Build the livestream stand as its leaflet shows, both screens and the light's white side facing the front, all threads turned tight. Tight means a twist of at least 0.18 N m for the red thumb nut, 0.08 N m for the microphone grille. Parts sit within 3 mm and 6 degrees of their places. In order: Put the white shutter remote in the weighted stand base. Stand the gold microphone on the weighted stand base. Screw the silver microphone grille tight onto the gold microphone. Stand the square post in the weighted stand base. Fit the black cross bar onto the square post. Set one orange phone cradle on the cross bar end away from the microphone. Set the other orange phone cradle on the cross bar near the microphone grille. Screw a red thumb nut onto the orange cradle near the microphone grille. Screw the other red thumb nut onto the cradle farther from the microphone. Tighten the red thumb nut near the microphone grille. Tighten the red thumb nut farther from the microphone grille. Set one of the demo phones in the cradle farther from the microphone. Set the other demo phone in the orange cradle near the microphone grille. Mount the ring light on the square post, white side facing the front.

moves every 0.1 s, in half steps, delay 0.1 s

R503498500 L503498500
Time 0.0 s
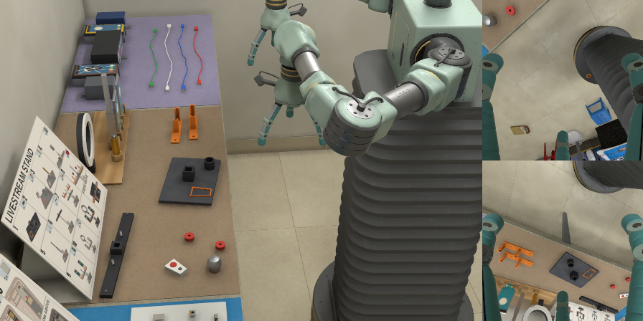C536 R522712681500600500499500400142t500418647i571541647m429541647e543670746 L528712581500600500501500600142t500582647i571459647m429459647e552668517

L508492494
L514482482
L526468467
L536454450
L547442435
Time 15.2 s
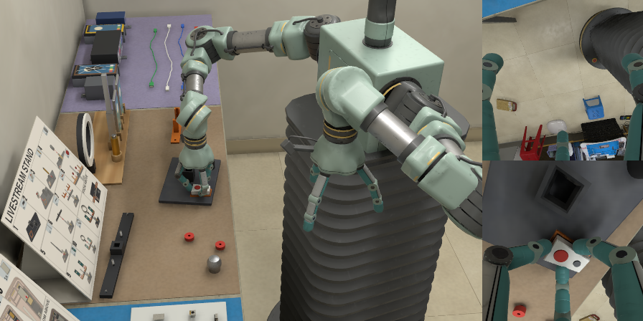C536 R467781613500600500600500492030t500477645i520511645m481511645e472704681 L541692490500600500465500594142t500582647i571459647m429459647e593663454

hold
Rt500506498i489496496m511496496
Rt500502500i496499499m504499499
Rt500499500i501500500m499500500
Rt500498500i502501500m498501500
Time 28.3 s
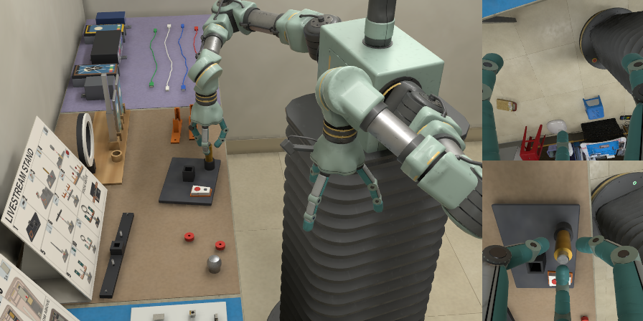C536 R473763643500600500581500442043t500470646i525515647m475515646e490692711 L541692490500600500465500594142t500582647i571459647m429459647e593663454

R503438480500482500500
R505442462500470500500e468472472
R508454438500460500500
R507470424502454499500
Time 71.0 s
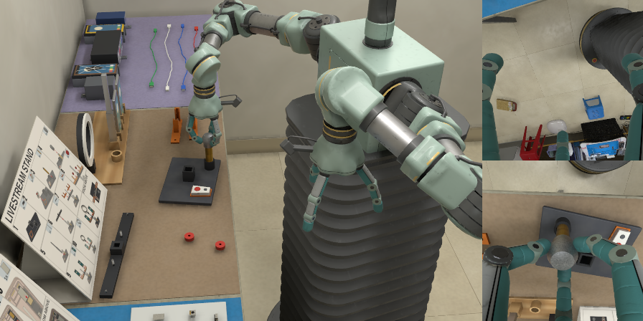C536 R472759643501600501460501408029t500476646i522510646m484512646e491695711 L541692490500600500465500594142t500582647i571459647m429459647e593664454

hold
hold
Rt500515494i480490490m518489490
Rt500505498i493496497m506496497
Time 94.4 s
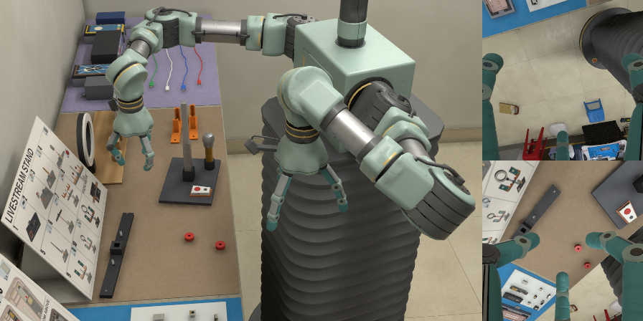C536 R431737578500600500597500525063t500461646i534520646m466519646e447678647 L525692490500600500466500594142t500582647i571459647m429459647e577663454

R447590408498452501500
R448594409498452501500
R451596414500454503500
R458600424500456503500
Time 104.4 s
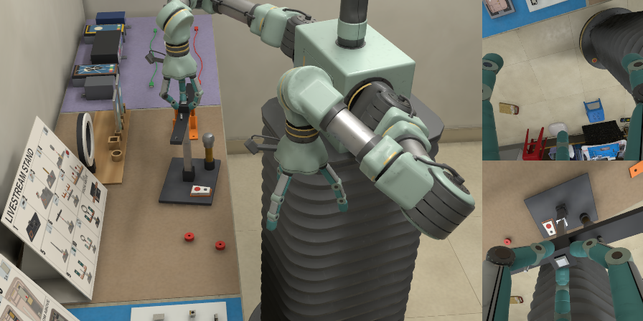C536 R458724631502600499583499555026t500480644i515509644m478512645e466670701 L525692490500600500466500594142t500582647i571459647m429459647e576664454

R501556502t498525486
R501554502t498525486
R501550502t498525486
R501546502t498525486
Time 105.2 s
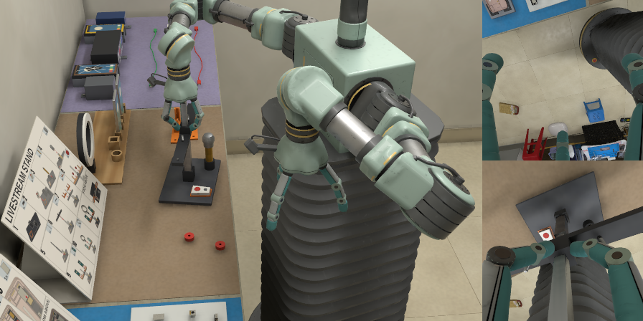C536 R458740631502600499583498555026t500480644i515509644m478512645e465679701 L525692490500600500466500594142t500582647i571459647m429459647e576664454

R501522502t498524487
R501514502t498525487i478494489
Rt498525486m536474467
Rt498525486
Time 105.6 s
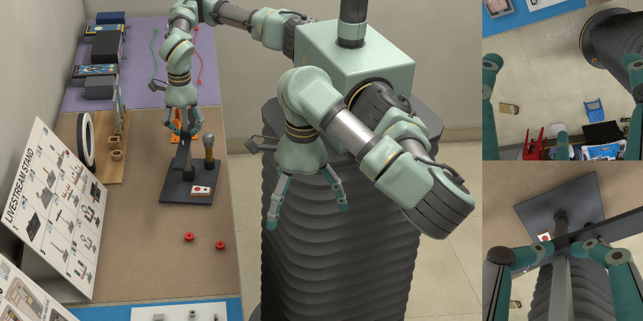C536 R458743631502600499583499555026t500480645i515510644m478512645e465680701 L525692490500600500466500594142t500582647i571459647m429459647e576664454

Rt498525486
Rt498525486
Rt498525486
Rt499519490i484494492m530480478
Rt499507497i494499498m511491495
Rt500499500i501500500m499500500
Rt500498500i502501500m499500500
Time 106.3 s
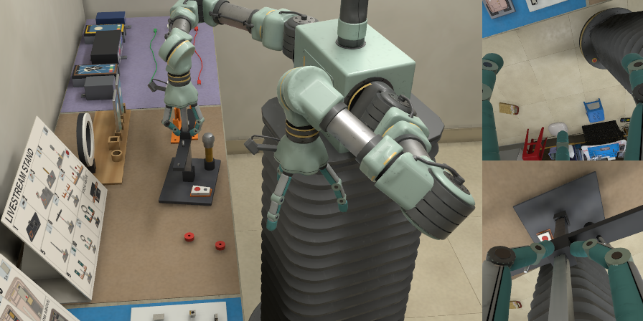C536 R458743631502600499583499555028t500479645i516510645m477513645e465680701 L525692490500600500466500594142t500582647i571459647m429459647e576664454

Rt500497500i502502500m498501500
R503502500t500497500i503502500m498501500
Rt500487501i514508501m489506501
Rt500486501i515508501
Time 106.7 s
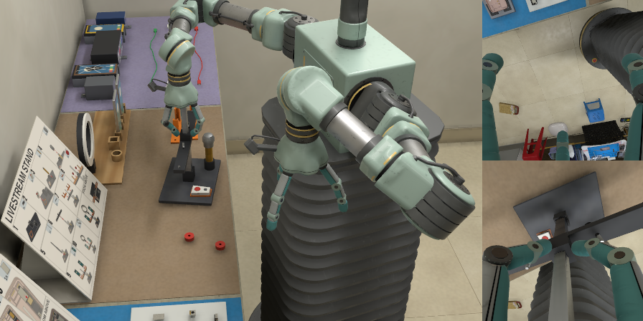C536 R458743631502600499583499555035t500475645i519512645m475514646e465680701 L525692490500600500466500594142t500582647i571459647m429459647e576664454

Rt500488501i513506501m493504501
hold
hold
Ri502501500
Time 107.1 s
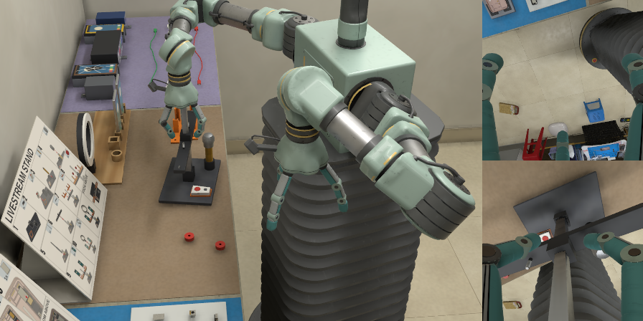C536 R458743631502600499583499555062t500461646i533519646m466519647e465680701 L525692490500600500466500594142t500582647i571459647m429459647e576664454

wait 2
R502484503
R502468503
R501450502
R503440500
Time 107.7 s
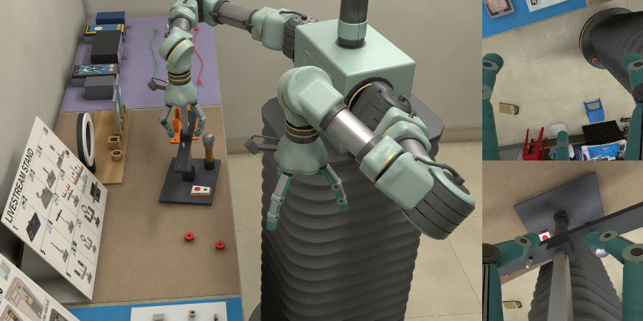C536 R458740631502600499583499555063t500461646i534520646m466519647e466679701 L524692490500600500466500594142t500582647i571459647m429459647e576664454

R503432500
R503424500
R501416502
R501410502t500504500i497498500m504498500
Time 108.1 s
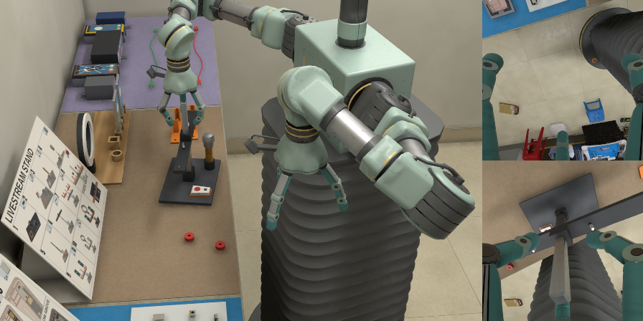C536 R458730631502600499583499555063t500461646i534520646m466519647e466673701 L525692490500600500466500594142t500582647i571459647m429459647e576664454

R495404503t500512500i490494500m511494500
R484406509502502499500m511494500
R454428525502504499500t500501500i499500500m502499499
R421458541500506500500t500509497i488494496m512493495
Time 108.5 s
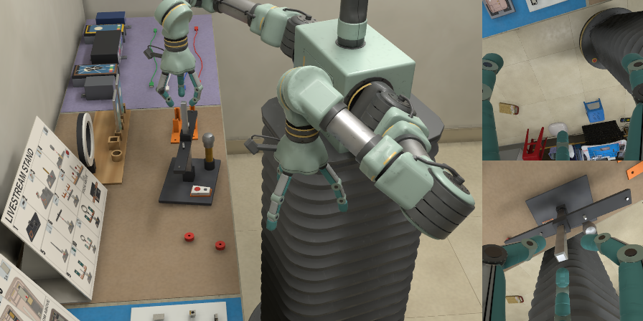C536 R456715631502600499584499555043t500472646i526515646m475514647e467666701 L525692490500600500466500594142t500582647i571459647m429459647e576664454

R399490552500506500500t500503500i497499500m502499500
R394508555501506502500i497498501
R410518549501506502500t500505499i493496498m507496498
R430516540t500517493i478487489m522488489
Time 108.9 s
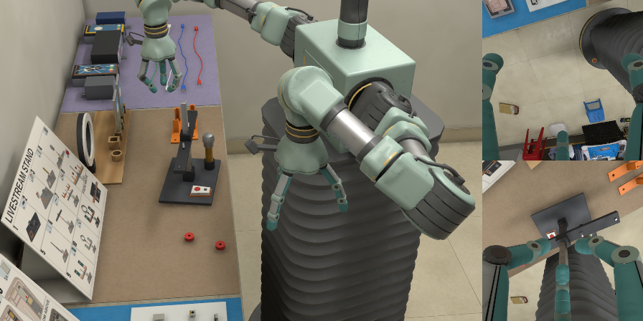C536 R440713639502600499585498552035t500475646i522513646m478512646e468666702 L525692490500600500466500594142t500582647i571459647m429459647e576664454

R460512523t500498501i501501501m498501501
R481504511
hold
Ri506503502
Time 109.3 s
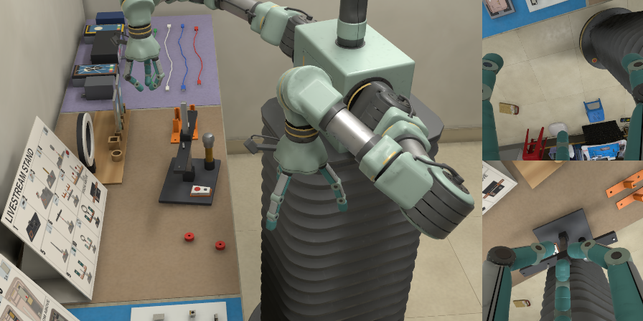C536 R433715643502600500586498551030t500476646i519511646m481511646e468666703 L524692490500600500466500594142t500582647i571459647m429459647e576664454

Rt500499500
hold
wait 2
R503498498
hold
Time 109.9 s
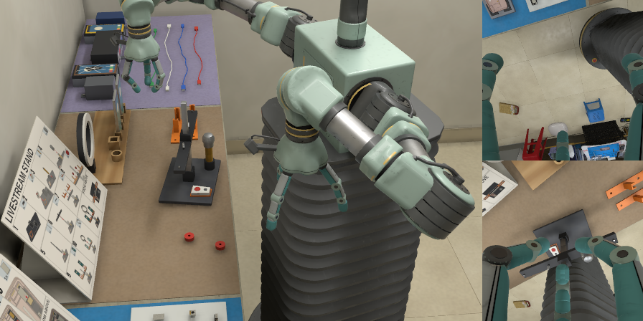C536 R433715643502600500586499551036t500474647i522513647m478513647e468666703 L525692490500600500466500594142t500582647i571459647m429459647e576664454

hold
hold
hold
B498500495
B493501482
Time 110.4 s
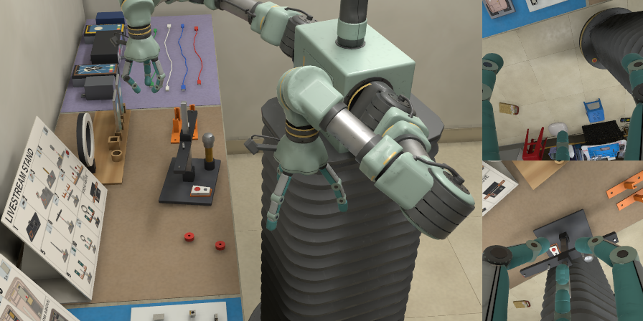C536 R433715642502600500586499551036t500474647i522513647m478513647e469666703 L524692490500600500466500594142t500582647i571459647m429459647e576664454

B487502464
B481503449
B477504440
B476504439
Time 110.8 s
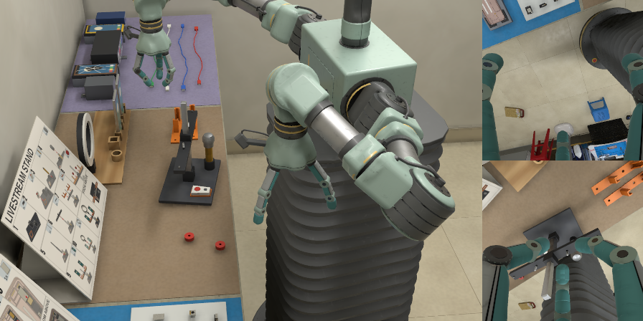C536 R445715658502600500591498540036t500474647i522513647m478513647e491666717 L518692497500600500477500597142t500582647i571459647m429459647e564664455

B479503445
B484502458
B491501476
hold
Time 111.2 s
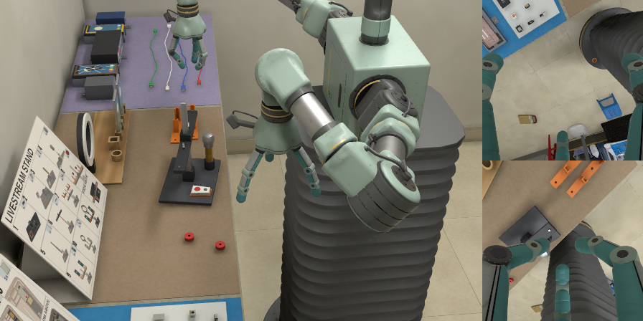C536 R464715677501600499596499527036t500474647i522513647m478513647e513666726 L513692507500600500491500600142t500582647i571459647m429459647e552663458

hold
hold
hold
hold
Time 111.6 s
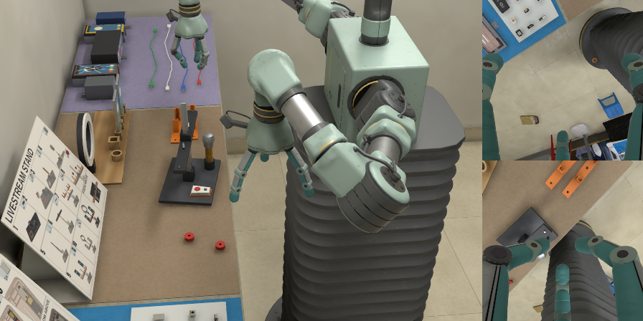C536 R463715677502600499596498526036t500474647i522513647m478513647e513666726 L511692507501600500492500600142t500582647i571459647m429459647e552664458

hold
hold
hold
hold
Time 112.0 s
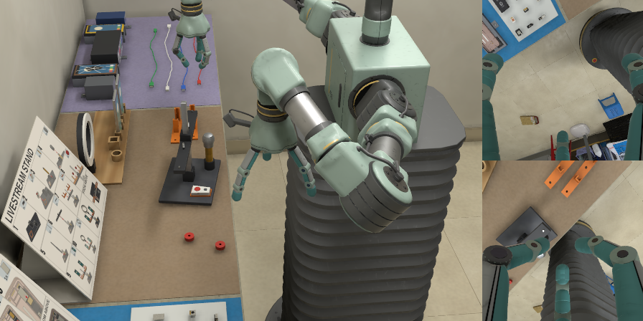C536 R464715677501600499597499526036t500474647i522513647m478513647e513666726 L512692507500600500492500600142t500582647i571459647m429459647e553664458

R493514507500502500500
R484532516500506500500
R472556527501510502500
R463572534501512502500
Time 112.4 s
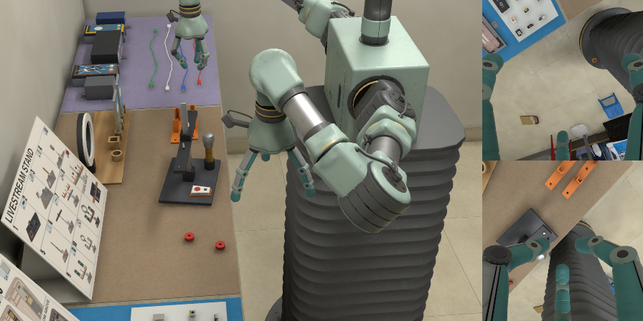C536 R462718679502600499597499525036t500474647i522513647m478513647e513668726 L512692507500600500492500600142t500582647i571459647m429459647e553664458

R453586541501514502500
R448596544501516502500
R448602544501516502500
R449604546501518502500
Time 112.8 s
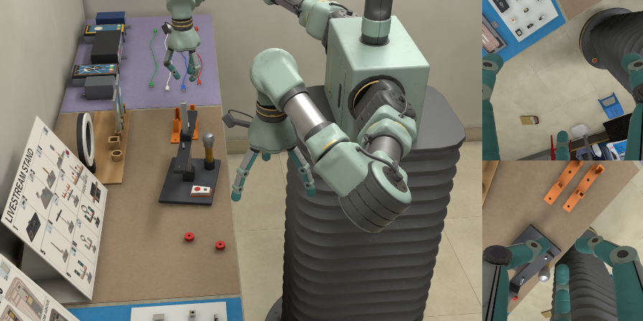C536 R454732685501600500599499517036t500474647i522513647m478513647e511676726 L512692507500600500492500600142t500582647i571459647m429459647e553664458

R451606545501516502500
R455606540500516503500
R463602534500516503500
R473596524501514502500
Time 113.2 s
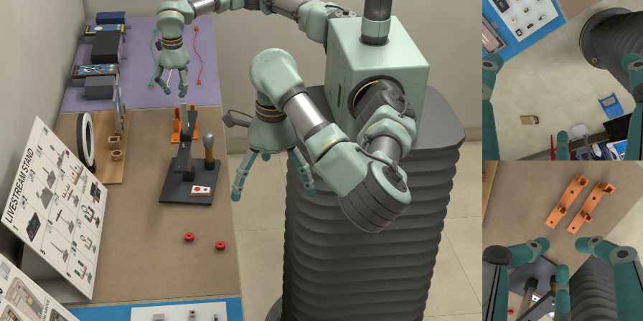C536 R445750692501600499600499507036t500474647i522513647m478513647e508684723 L512692507500600500492500600142t500582647i571459647m429459647e553664458

R484580516501512502500
R493564507
R500538503
hold
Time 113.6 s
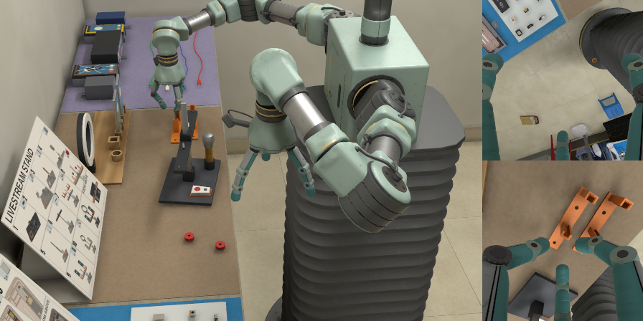C536 R442764695501600500600499501036t500474647i522513647m478513647e506690722 L512692507500600500492500600142t500582647i571459647m429459647e553664458

R502504499
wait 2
L503498500
R503502500
R503512500
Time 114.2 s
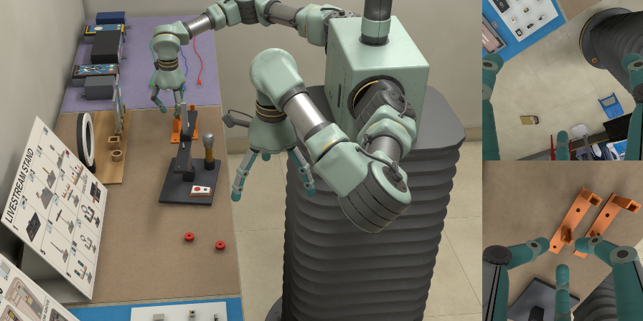C536 R442765695500600500600500501036t500474647i522513647m478513647e506690721 L512692507500600500492500600142t500582647i571459647m429459647e553664458

R503526500501500502500
R503536500
R503542500
R502542499
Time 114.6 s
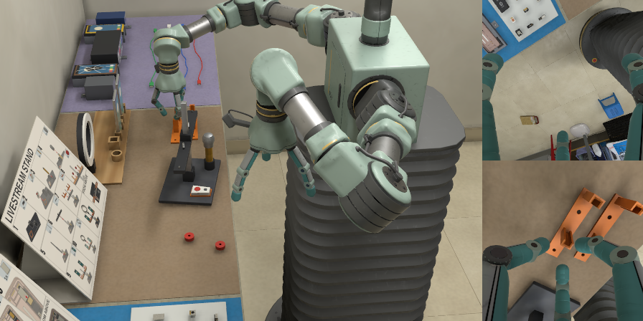C536 R442770695500600500600500501036t500474647i522513647m478513647e506693721 L512692507500600500492500600142t500582647i571459647m429459647e553664458

R503538500
R503530500
R503522500
hold
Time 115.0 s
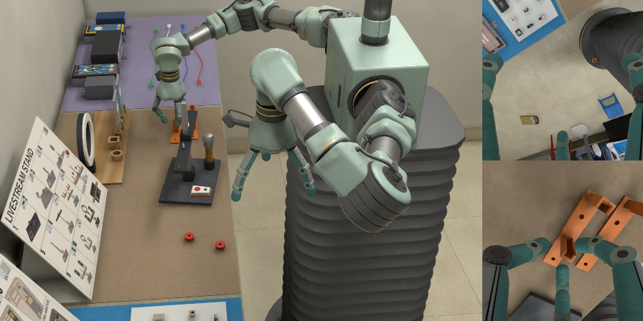C536 R442776695500600500600500501036t500474647i522513647m478513647e505696720 L512692507500600500492500600142t500582647i571459647m429459647e553664458

hold
hold
hold
Rt500508500i493496500m507496500
Rt500512500i489494500m511494500
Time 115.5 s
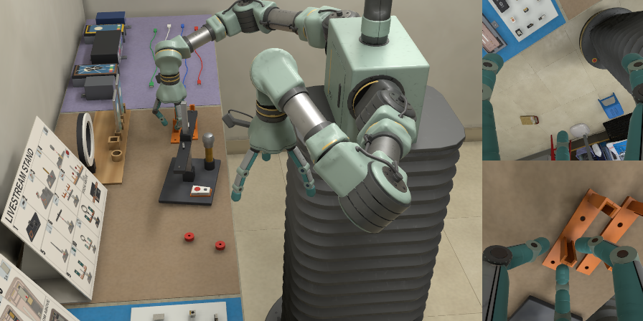C536 R442777695500600500600500501033t500475647i521512647m479512647e505697720 L512692507500600500492500600142t500582647i571459647m429459647e553664458

Rt500512500i489494500m511494500
Rt500504499i495497498m505497498
Rt500514493i482490489m518490489
Rt500523486i471483478m529483478
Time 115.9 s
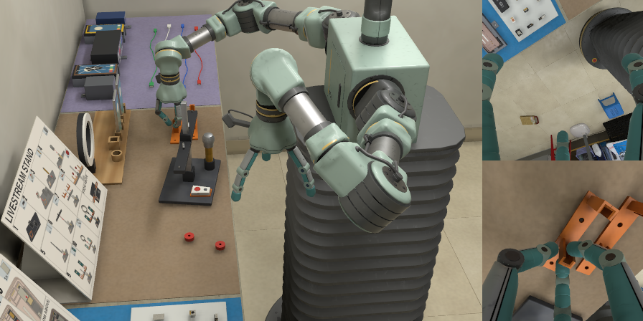C536 R442777695500600500600500501008t500488645i511505645m489505645e505697720 L512692507500600500492500600142t500582647i571459647m429459647e553664458

Rt500528481i465481469m534481469
Rt500524483m533483471
Rm532485472
Ri468481470m533487472
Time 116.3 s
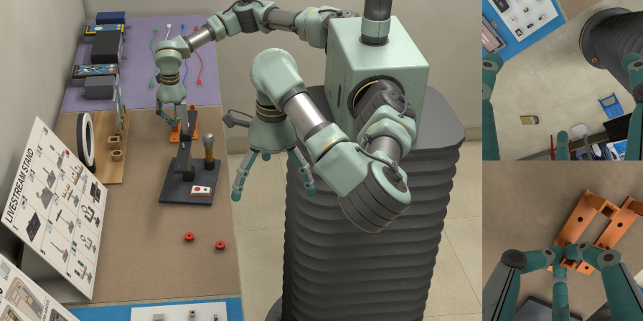C536 R442777695500600500600500501002t500493643i509505644m491500643e505697720 L512692507500600500492500600142t500582647i571459647m429459647e553664458

Rm533488472
hold
hold
R502482499500498500500
R500464497500494500500
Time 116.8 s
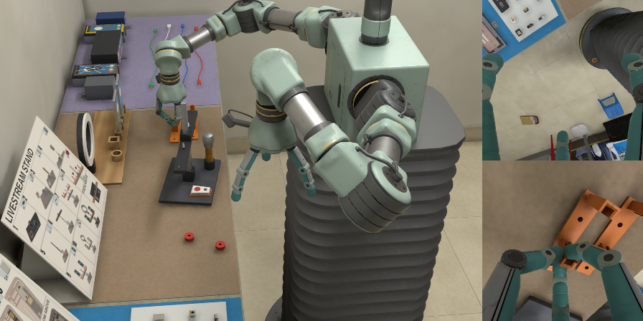C536 R442777695500600500600500501002t500493643i509505644m491501643e505696720 L512692507500600500492500600142t500582647i571459647m429459647e553664458

R499448491500482500500t500522484i468480470m534489472
R496440481500470500500
R492442469500460500500
R489444456500454500500
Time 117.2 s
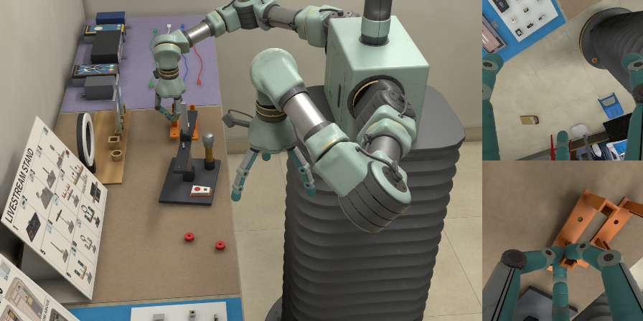C536 R442770693500600500599500512002t500493643i509505644m492501643e505692720 L512692507500600500492500600142t500582647i571459647m429459647e553664458

R486452449500450500500m534490472
R485456444500450500500
R484460443500450500500
R483460441500450500500i468479469m535491472
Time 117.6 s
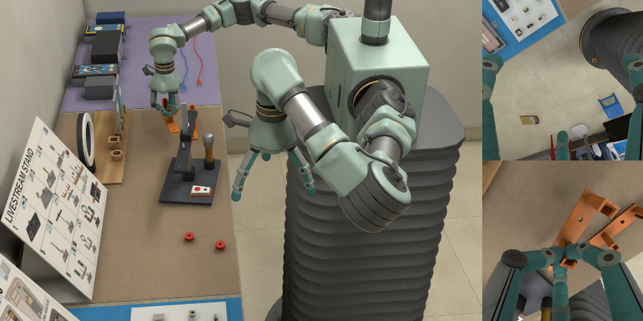C536 R439762685500600500592500538002t500493643i509505644m492501643e500688716 L512692507500600500492500600142t500582647i571459647m429459647e553664458

R483464438500450500500
R483464438500450500500
R483466438500450500500
R482466439500450500500
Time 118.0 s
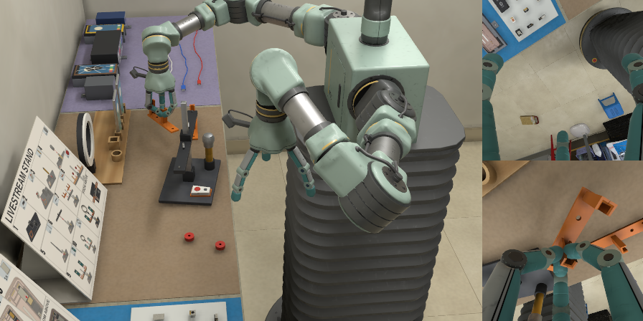C536 R436757675500600500578500563001t500493643i510504644m492502643e495685711 L512692507500600500492500600142t500582647i571459647m429459647e553664458

R482468439500450500500
R482468439500450500500t500522485m534491472
R483468438500450500500
R483468438500450500500
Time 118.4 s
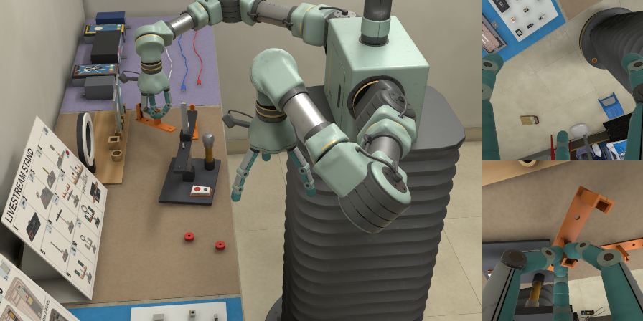C536 R433752664500600500557500582001t500493643i510504644m492502643e490681704 L512692507500600500492500600142t500582647i571459647m429459647e553664458

R485466437500450500500
R485468437500450500500
R485466437498450501500
R485468437498450501500
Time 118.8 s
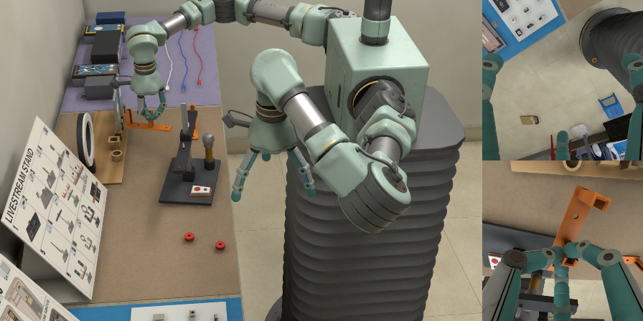C536 R430747654500600500531500595001t500493643i510504644m493503643e485678696 L512692507500600500492500600142t500582647i571459647m429459647e553664458

R488466438498450501500
R490466438500450500500t500521486i466480468m534491473
R493466439500450500500
R495466437500452500500
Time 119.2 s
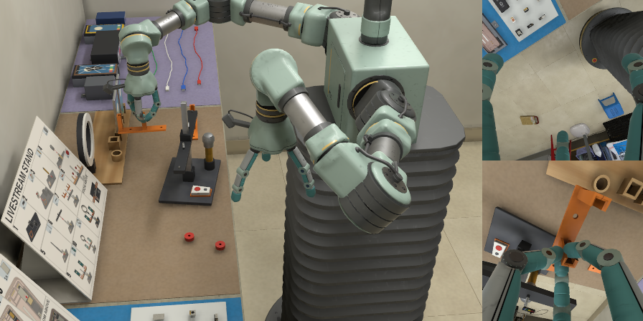C536 R428742644500600500503500600001t500493643i510504645m493503643e482674688 L512692507500600500492500600142t500582647i571459647m429459647e553664458

R498466438500450500500
R502466437500450500500t500519487i467480469m533492474
R508466438500450500500
R510464439498450501500t500518488i467481470m532492476
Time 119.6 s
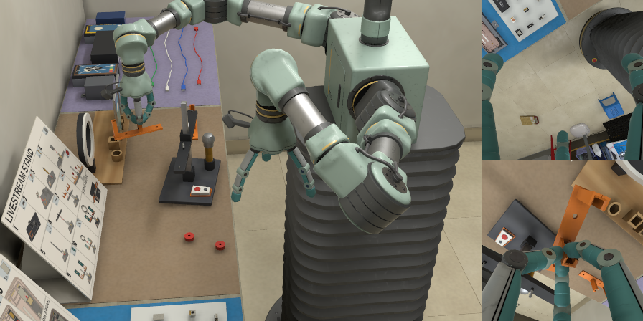C536 R427737633500600500475500597001t500493643i511504645m493504643e479670679 L512692507500600500492500600142t500582647i571459647m429459647e553664458

R516464440498450501500
R522464441498450501500
R528466446500450500500
R536468447500450500500t501517488i466483470m531491476
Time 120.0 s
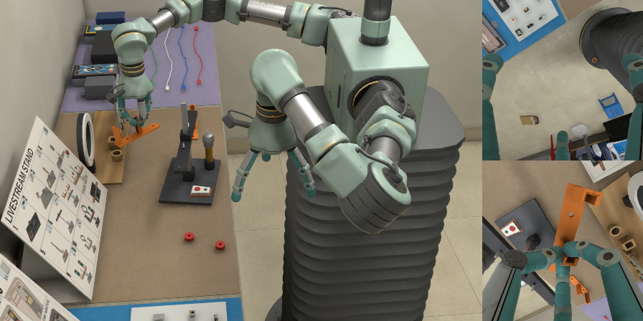C536 R429731623500600499449500586002t500493643i511503645m493504644e479666674 L512692507500600500492500600142t500582647i571459647m429459647e553664458

R544470454500450500500
R552470459498450501500t501517489i466484470m530492477
R559474466500450500500
R562476470500450500500
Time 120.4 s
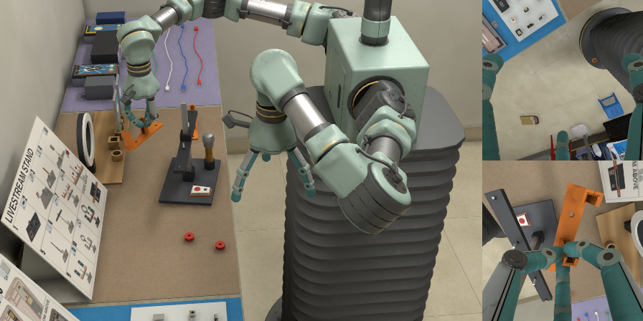C536 R436727615500600500426500568002t500493643i511503645m493504644e479662672 L512692506500600500492500600142t500582647i571459647m429459647e553664458

R564480472499452498500
R566484473499452498500
R568488474499450498500t501516490m530491477
R568494474500450500500
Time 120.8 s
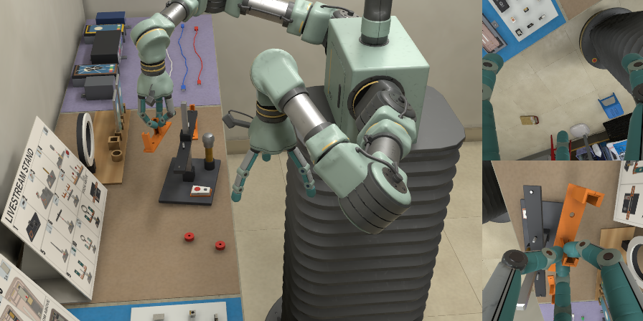C536 R446724610500600499411501545002t500493643i511503645m493504644e480659673 L512692507500600500492500600142t500582647i571459647m429459647e553664458

R564506477498450501500
R557520480498452501500
R540534487500458500500
R524544493499466498500t501515490i466485470m530491478
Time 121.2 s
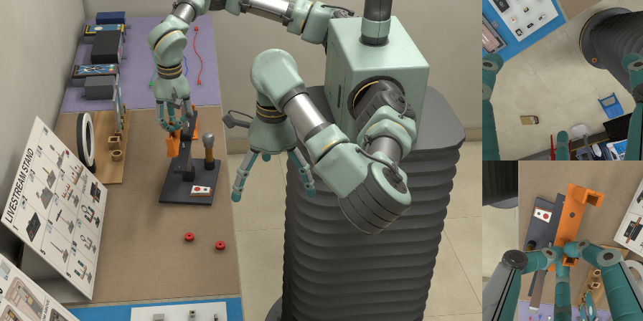C536 R456726606500600499402500518002t500493643i511503645m493504644e480659673 L512692506500600500492500600142t500582647i571459647m429459647e553664458

R510536497499478498500t501515490
R506520501t501515490
Rt501515491
Rt501515491i466486470
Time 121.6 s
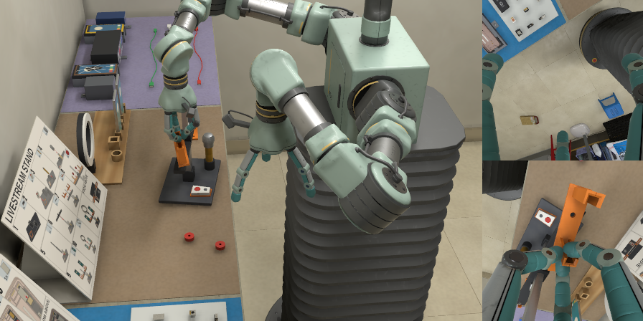C536 R458731605501600499400501506002t500493643i511503645m493504644e479662672 L512692507500600500492500600142t500582647i571459647m429459647e553663458

Rt501515491m529491478
Rt501514491
Rt501513491i466486471m529492479
Rt502513492i467486472m528492480
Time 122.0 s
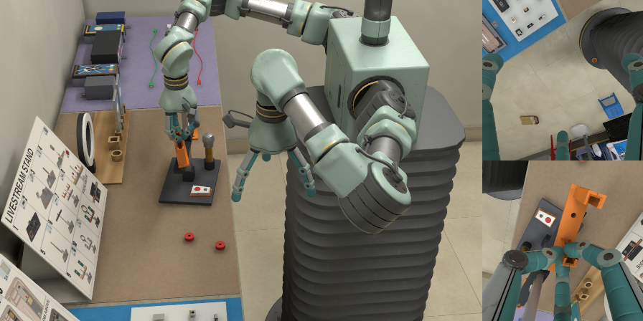C536 R458731605501600499400501506002t500493643i510504645m493504644e479662672 L512692507500600500492500600142t500582647i571459647m429459647e553664458

R501498504t502513492i467487472
Rt502512492
Rt502512492
Rt502512492
Rt502512493
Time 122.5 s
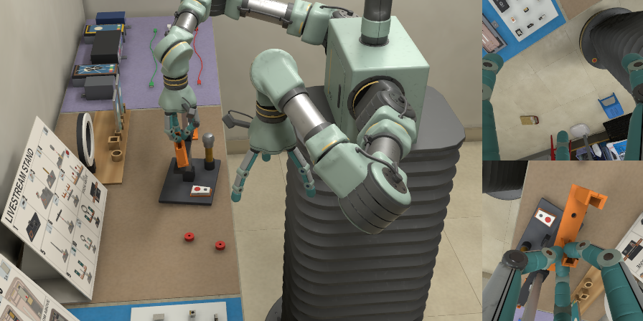C536 R458731605501600499400501506002t500493643i510504645m493504644e479662673 L512692507500600500492500600142t500582647i571459647m429459647e553664458

R502496503t502513492i466487471m529492479
Rt502513492
R502498503500504503500t502513492
R505498504499510506500t502512492
R507498503499516508500t502512493m528492480
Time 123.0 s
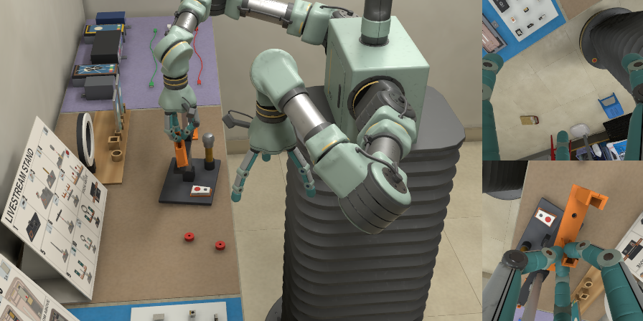C536 R458731605500600499400500507002t500493643i510504645m493504644e479662673 L512692507500600500492500600142t500582647i571459647m429459647e553664458

R507498503499518508500t502512493
R508498501499520508500t502512493
R507500503499520508500t502512493
R508500501500520510500t502512493m528493480
